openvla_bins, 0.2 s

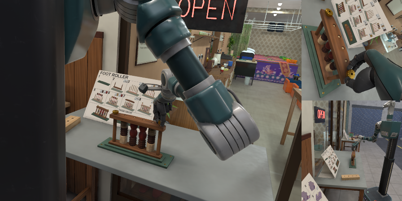R 41 84 900, 5 95 31, -28 -29 92, 18, tips 16 32 123, 24 63 125, 7 66 125, -10 43 56, -22 42 51. Base. Camera 504, 9 -96 -28

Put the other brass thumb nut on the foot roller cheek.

128 128 128 124 172 141 9 128 128 128 128 128 128 128 128 128 128 128 128 128 128 128 128 128 128
